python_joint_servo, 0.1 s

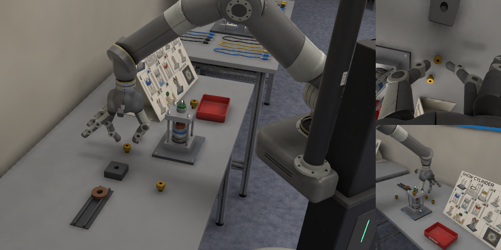R joints -71 41 -31 94 10 60 -39, 444 443 62, 0 0 -100, 59 81 0, 36, tips 0 -31 176, 30 125 157, 0 28 178, -30 125 156. Torso joints 705. Base. Camera -653 909 824, 72 -46 -51, -51 -86 6
arm.servo_j([-1.245, 0.724, -0.535, 1.649, 0.168, 1.043, -0.688])
arm.gripper.move(0.036)
arm.move_thumb(0.000, -0.031, 0.176)
arm.move_index(0.030, 0.125, 0.157)
arm.move_middle(0.000, 0.028, 0.178)
arm.move_ring(-0.030, 0.125, 0.156)
torso.move(0.705)
base.move(0.000, 0.000, 0.000)

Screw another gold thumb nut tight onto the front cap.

arm.servo_j([-1.233, 0.752, -0.517, 1.653, 0.194, 1.003, -0.684])
arm.move_thumb(0.000, -0.032, 0.176)
arm.move_ring(-0.030, 0.126, 0.156)
